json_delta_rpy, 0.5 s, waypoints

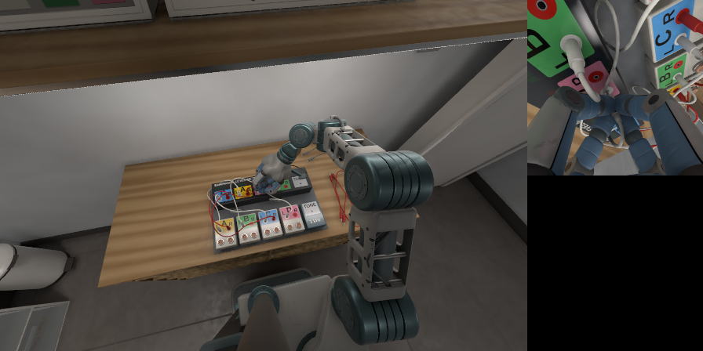R 3 519 96, -53 -14 -84, -78 -31 55, 5, tips 0 -12 156, 11 0 157, 0 13 156, -11 0 158. Base. Head 78 60. Camera -46 228 696, 10 49 -87, 98 -21 0

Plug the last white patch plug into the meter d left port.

{"arm": {"position": {"x": -0.6, "y": -0.8, "z": -6.4}, "grip": 0.00, "thumb": {"thumb_x": 0.0, "thumb_y": 27.5, "thumb_z": -20.0}, "index": {"index_x": -43.4, "index_y": 0.0, "index_z": -38.7}, "middle": {"middle_x": 0.0, "middle_y": -39.5, "middle_z": -33.3}, "ring": {"ring_x": 43.4, "ring_y": 0.0, "ring_z": -38.7}}}
